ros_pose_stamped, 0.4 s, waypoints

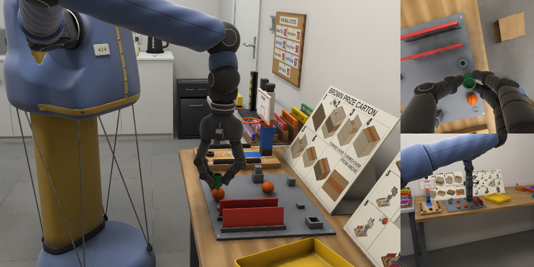R 818 -325 84, -1 -1 -100, -94 -35 2, 15, tips 0 -18 176, 15 19 177, -15 19 178. Base. Camera 1294 -1224 534, -49 82 -31, 86 52 2
pose: {position: {x: 0.8181, y: -0.3246, z: 0.0836}, orientation: {x: 0.821, y: -0.571, z: -0.001, w: 0.009}}
gripper: {position: 0.0146}
thumb: {thumb_x: 0.0000, thumb_y: -0.0184, thumb_z: 0.1757}
index: {index_x: 0.0152, index_y: 0.0185, index_z: 0.1774}
middle: {middle_x: -0.0152, middle_y: 0.0188, middle_z: 0.1779}
base: {forward: 0.0000, left: 0.0000, turn_left: 0.000}

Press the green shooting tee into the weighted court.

pose: {position: {x: 0.7595, y: -0.2596, z: 0.1221}, orientation: {x: 0.843, y: -0.537, z: -0.005, w: 0.011}}
gripper: {position: 0.0003}
thumb: {thumb_x: 0.0000, thumb_y: 0.0002, thumb_z: 0.1680}
index: {index_x: 0.0152, index_y: 0.0037, index_z: 0.1723}
middle: {middle_x: -0.0152, middle_y: 0.0022, middle_z: 0.1719}
base: {forward: 0.0000, left: -0.0001, turn_left: 0.000}
